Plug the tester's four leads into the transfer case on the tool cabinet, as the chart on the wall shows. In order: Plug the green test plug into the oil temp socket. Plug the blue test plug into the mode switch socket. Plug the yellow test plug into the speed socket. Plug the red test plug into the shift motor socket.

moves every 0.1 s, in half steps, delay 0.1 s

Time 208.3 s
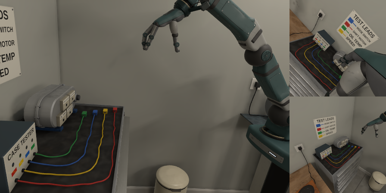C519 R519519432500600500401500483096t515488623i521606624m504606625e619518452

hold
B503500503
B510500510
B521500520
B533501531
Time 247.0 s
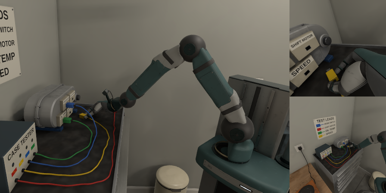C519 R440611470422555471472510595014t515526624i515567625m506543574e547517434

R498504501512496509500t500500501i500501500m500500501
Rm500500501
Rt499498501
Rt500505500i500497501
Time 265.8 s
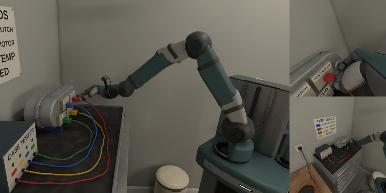C519 R434590473415546474470499595003t514534624i516559624m506545563e551514433

Rt501497500i500503500m500499507
Rt500492501i499507501m500499506
Rt499491501i499507501m500499508
Rt499492501
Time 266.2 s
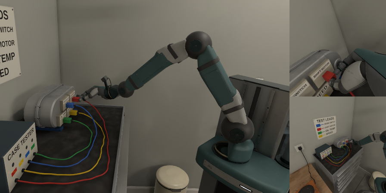C519 R434591473415547474470500595008t515531624i515564625m506544569e551514433

Rt500497500i500502500m500500505
hold
R501500502
Ri500499500
hold
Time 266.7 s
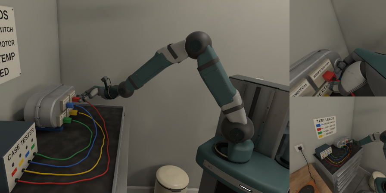C519 R434591473416547474470499595014t515526624i515568625m506543574e551514433

hold
R521482505497502491500t500496500i500504500
R543464508491504482500
R566448493489502474500
R576442468490500474500
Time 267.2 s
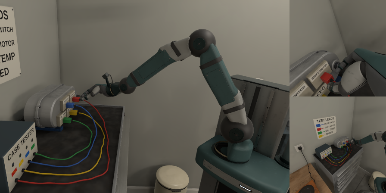C519 R438588474418551474472504596018t515524624i515570625m506544575e556511431

R574444439494494477500
R567448420498488484500
R550460427500488489500
R535472445500490494500
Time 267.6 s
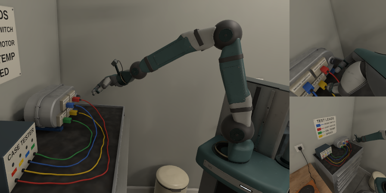C519 R453577464427561469470512595020t515523624i515571625m506544575e574502423

R516486469
R503494486499498498500
hold
hold
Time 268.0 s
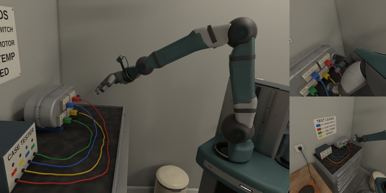C519 R458573456430563466466513593020t515523624i515571625m506544575e581500419

hold
hold
R500500500
hold
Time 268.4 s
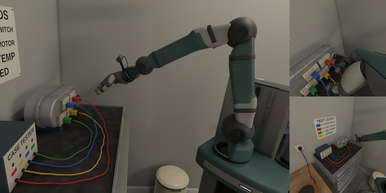C519 R458573456431564466466513593020t515523624i515571625m506544575e581500419

hold
hold
hold
hold
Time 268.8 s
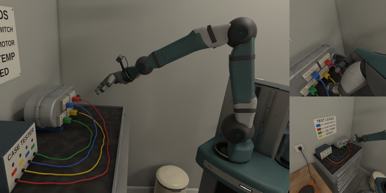C519 R458573456431564466466513593020t515523624i515571625m506544575e581500419

done
